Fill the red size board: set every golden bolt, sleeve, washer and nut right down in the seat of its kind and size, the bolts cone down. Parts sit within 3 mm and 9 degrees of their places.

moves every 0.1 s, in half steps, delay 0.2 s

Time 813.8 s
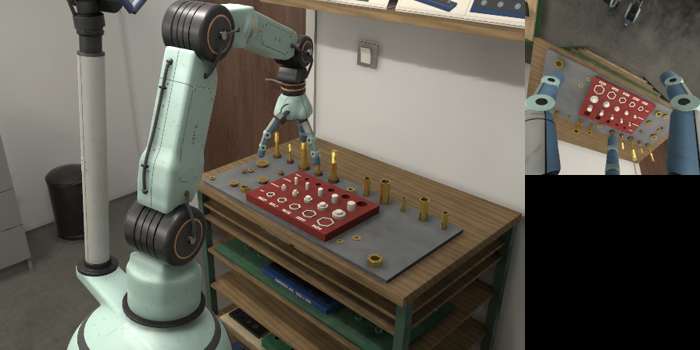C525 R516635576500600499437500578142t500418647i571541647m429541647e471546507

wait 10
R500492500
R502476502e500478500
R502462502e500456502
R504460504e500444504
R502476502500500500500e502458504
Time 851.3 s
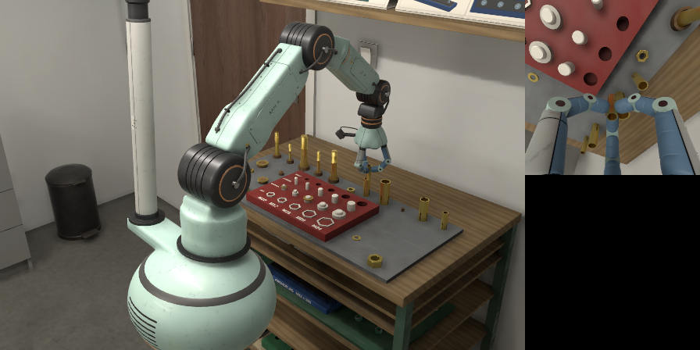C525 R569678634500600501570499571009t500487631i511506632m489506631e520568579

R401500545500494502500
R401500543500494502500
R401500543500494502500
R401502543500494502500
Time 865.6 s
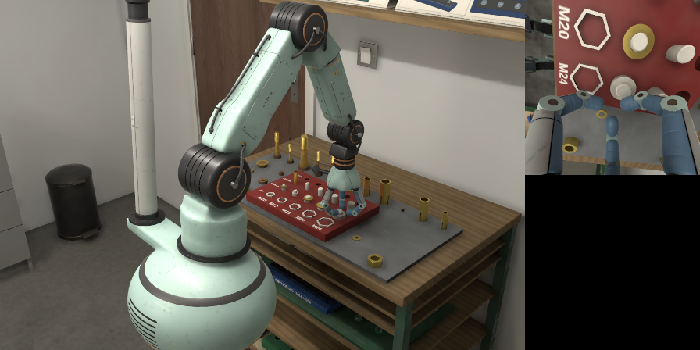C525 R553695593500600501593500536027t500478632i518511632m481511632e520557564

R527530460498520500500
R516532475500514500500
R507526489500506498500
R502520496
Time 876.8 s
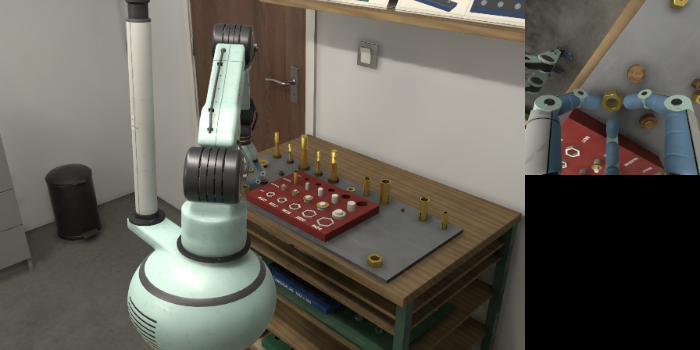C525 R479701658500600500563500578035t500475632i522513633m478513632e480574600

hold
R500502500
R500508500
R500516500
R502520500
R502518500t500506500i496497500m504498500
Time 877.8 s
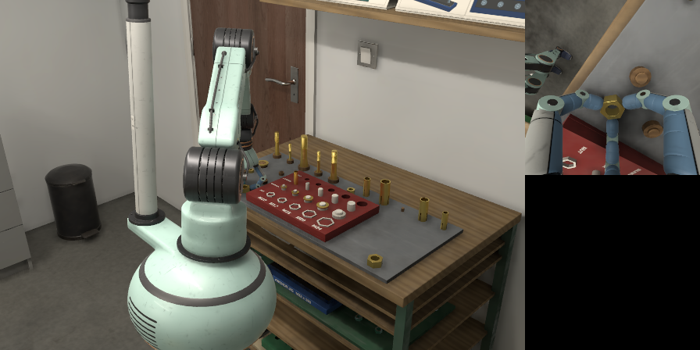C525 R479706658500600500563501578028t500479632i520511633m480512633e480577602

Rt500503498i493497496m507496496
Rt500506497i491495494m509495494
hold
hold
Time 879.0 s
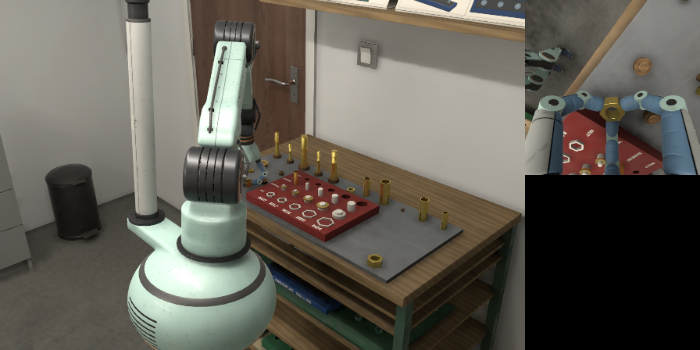C525 R484698654500600500561500579026t500479632i518510632m481510632e483568595

R569492425498492500500
R569496425498492498500
R569498427500490498500
R569498427500490500500
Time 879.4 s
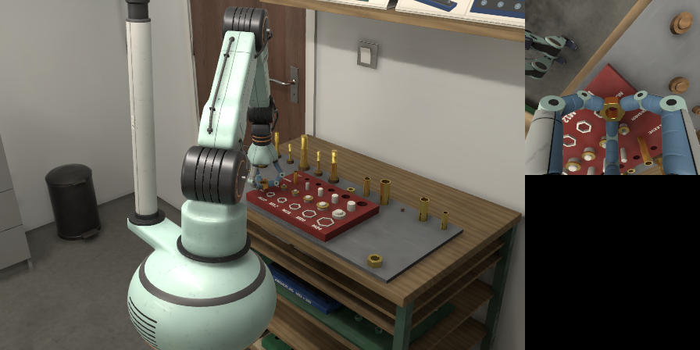C525 R498694638499600500556500583026t500479632i518510632m481510632e491560587

R571496425498492500500
R571496425498492498500
R569498425498492498500
R563500431498492498500
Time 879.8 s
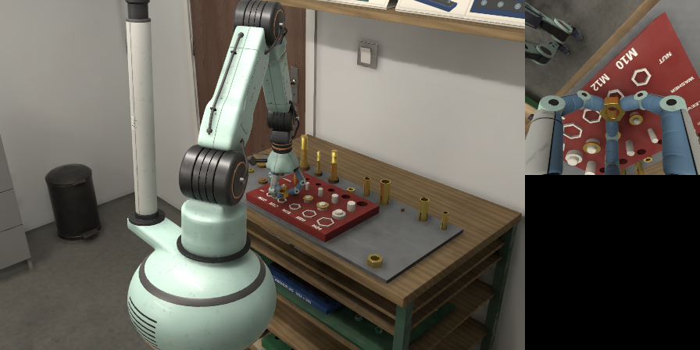C525 R513694622499600500550500586026t500479632i518510632m481510632e500556579

R554504442
R541508459500498500500
R524514474
R511516487
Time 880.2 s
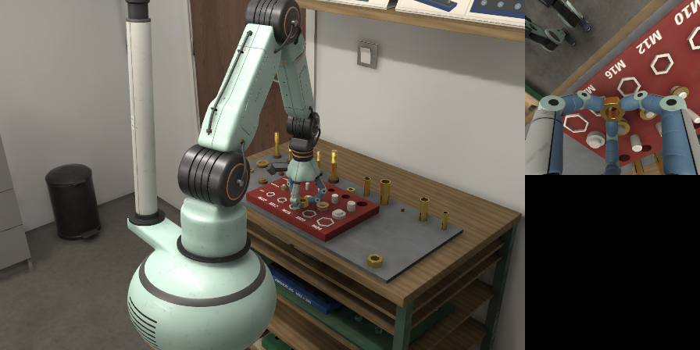C525 R526694608500600500546500589026t500479632i518510632m481510632e507554573

R504512498t500505497i493496496m509497496
R500508500
hold
hold
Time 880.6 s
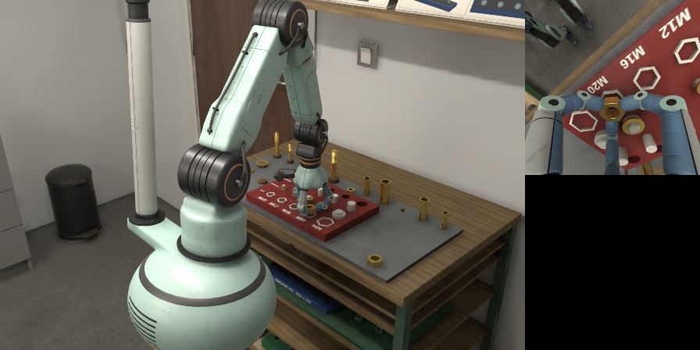C525 R528697606499600500546500589026t500479631i518510632m481510632e509556574

hold
R500500500500496498500
R498504500500492498500
R498506500500492500500
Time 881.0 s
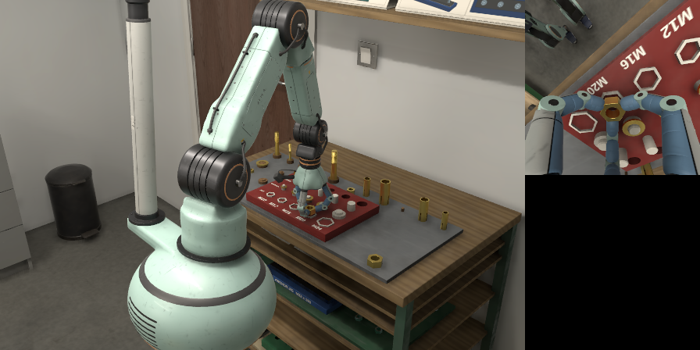C525 R528697606500600500545500589026t500479631i518510632m481511632e508556574

R498506500
R500504500
R500504500
R500506500
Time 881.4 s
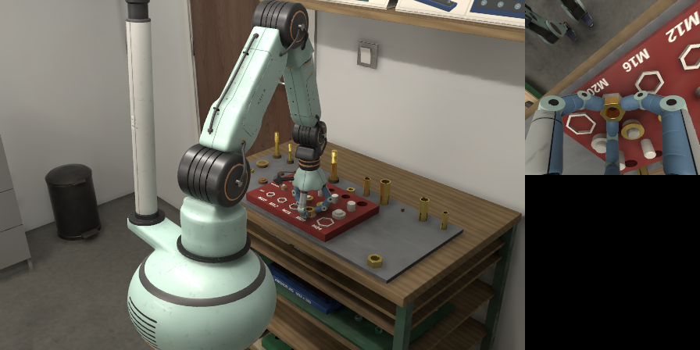C525 R528699606500600500542500591026t500479631i518510632m481511632e509557575

R500506500
R500504500
R500500500
hold
hold
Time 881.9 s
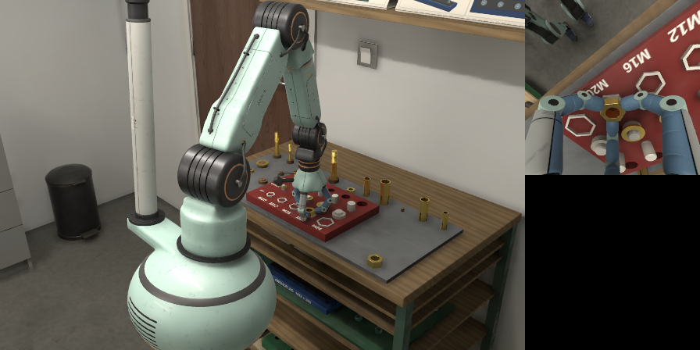C525 R528699606500600500542500591026t500479631i518510632m481511632e509557575

hold
hold
hold
Rt500502499i496498498m505498498
Rt500501500i499500500m501500500
Rt500498500i502501500m498501500
Rt500497500i502501500
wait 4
R500496500
R500490500
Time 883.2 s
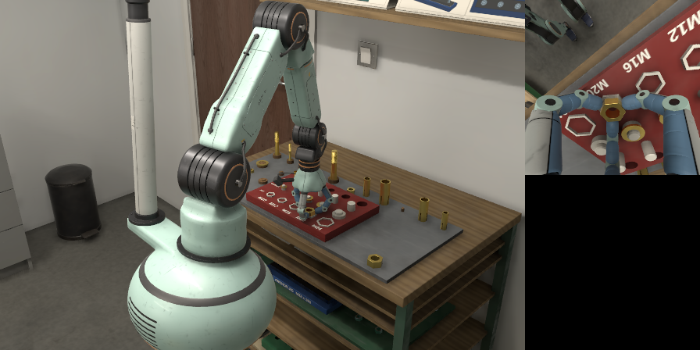C525 R528699606500600500542500591031t500476631i520511632m480512632e509557575

R502478500t500498500i502501500m498501500
R506464500
R522458500i502501500
R546460501500498500500t500499501i502501500
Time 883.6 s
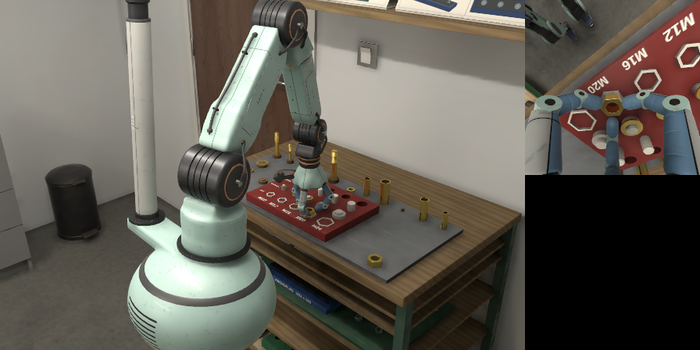C525 R528695606500600500542500591033t500475631i521512632m478512632e507554572

R572470501500496500500t500499501
R592480502
R602490503498496500500
R604494503
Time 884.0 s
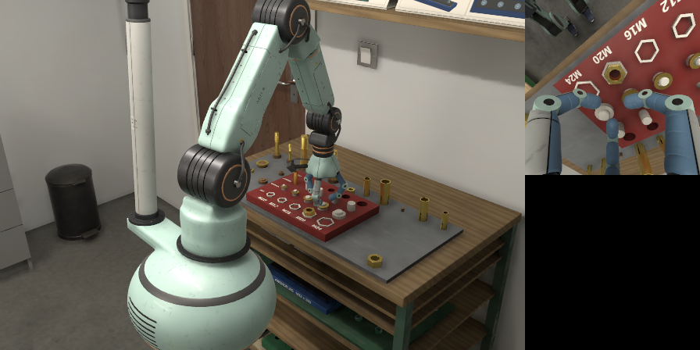C525 R543688606500600500540500592036t500474632i523513632m478513632e511553568

R606496503500496498500
R606496501500496498500
R604496501500496498500
R604496503500496498500
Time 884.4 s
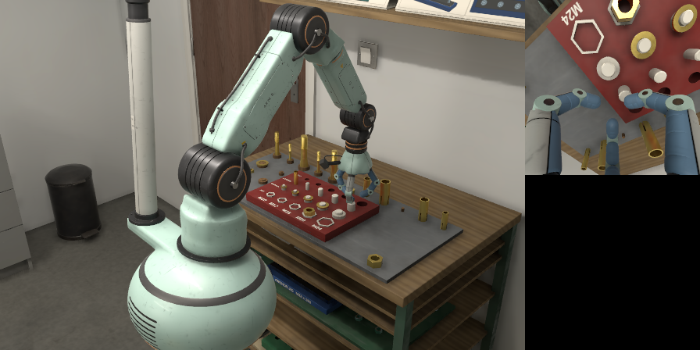C525 R566687606499600500537501593036t500474632i523513632m478513632e522560567

R604496503500496498500
R606496503500496498500
R602496503500496498500
R600496503
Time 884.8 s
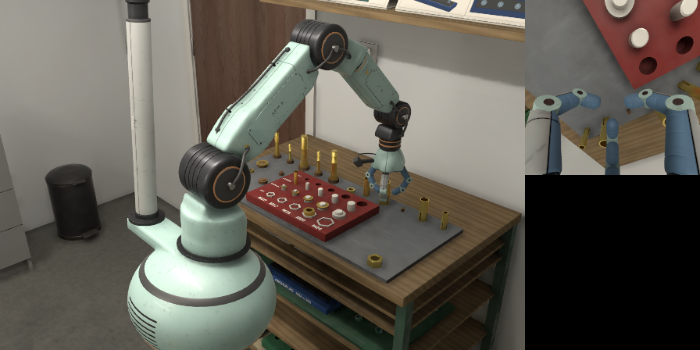C525 R588686607499600500534501594036t500474632i523513632m478513632e532570567

R590500502500498500500
R572506501
R552512500502498498500
R526516500
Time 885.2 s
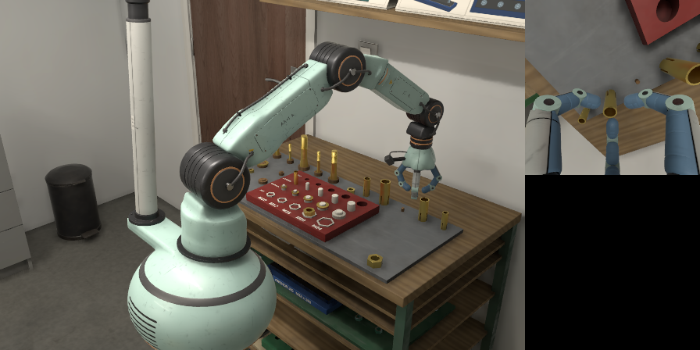C525 R608686607499600499533501594036t500474632i523513632m478513632e542583567

R510516501
R502510502
R500506500
hold
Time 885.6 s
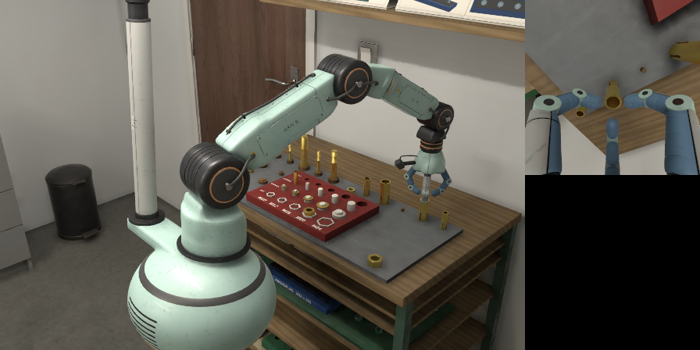C525 R611689607500600500532500595036t500474632i523513632m478513632e544587567

hold
hold
R500506500
R500514502
R500520502
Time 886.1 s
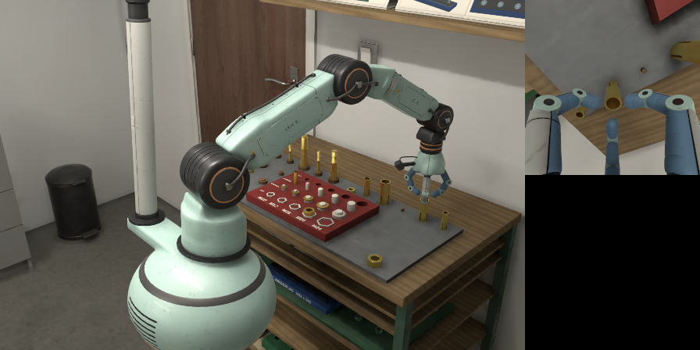C525 R611690607500600500532500595036t500474632i523513632m478513632e545588567

R500520500
R500518500
R500516500t500505500i496498500m504498500
R500512500
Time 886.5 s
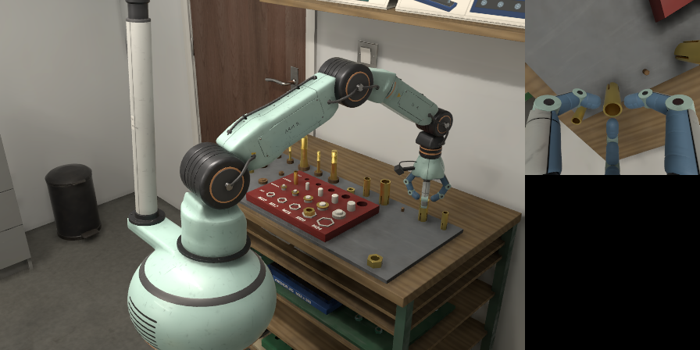C525 R611694607500600500532500595036t500474632i523513632m478513632e545590568

Rt500505500
R500502500t500503500i496498500m504498500
Rt500503500i496498500m504498500
hold
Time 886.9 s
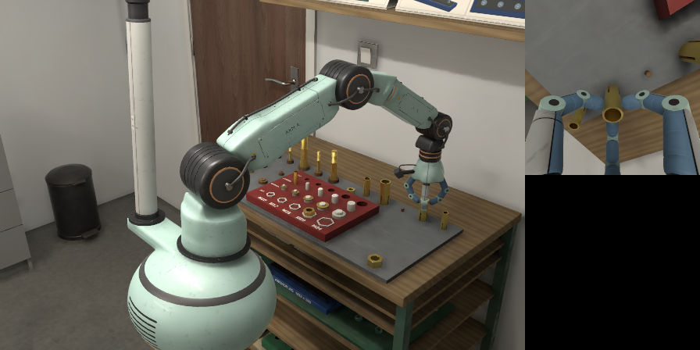C525 R611695607500600500532500595027t500479632i519511632m482511632e546591568

Rt500498500i501500500m504498500
Rt500500499i498499499m501499499
Rt500503498i494497497m504497497
Ri494497497
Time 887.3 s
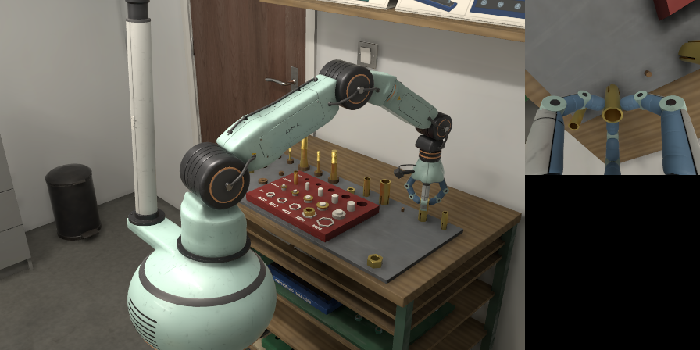C525 R611695607500600500532500595024t500479632i518510633m485509633e546591568

R500494500t500503499i496497498
R500486500i496497497m504498497
R500476500t500504498i495496497m505498497
R496470500
